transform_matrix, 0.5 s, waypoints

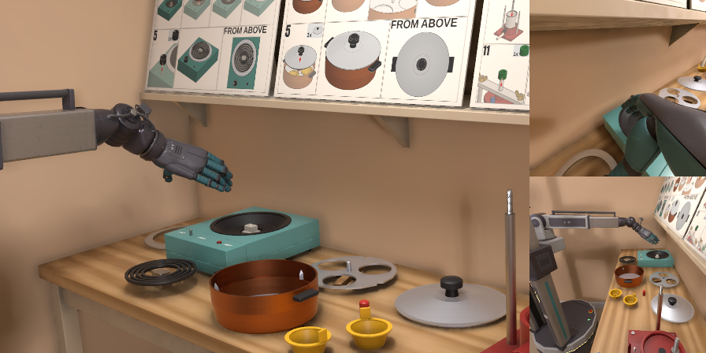R 504 -718 152, 56 -34 -76, -56 -83 -4, 93, tips 15 -20 116, 21 114 113, 4 116 116, -12 116 113, -29 112 91. Base. Camera -1129 -259 520, 91 -34 -22, -36 -93 -8
matrix: 0.617 -0.558 0.555 0.504 -0.443 -0.829 -0.341 -0.718 0.651 -0.036 -0.759 0.152; gripper: 0.093; thumb: 0.015 -0.020 0.116; index: 0.021 0.114 0.113; middle: 0.004 0.116 0.116; ring: -0.012 0.116 0.113; little: -0.029 0.112 0.091
base: 0.000 0.000 0.000

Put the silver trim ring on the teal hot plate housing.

matrix: 0.913 -0.118 0.390 0.559 -0.045 -0.980 -0.192 -0.710 0.405 0.157 -0.900 0.107; thumb: 0.015 -0.021 0.116; index: 0.021 0.115 0.112; middle: 0.004 0.115 0.116; ring: -0.013 0.116 0.112; little: -0.028 0.112 0.090
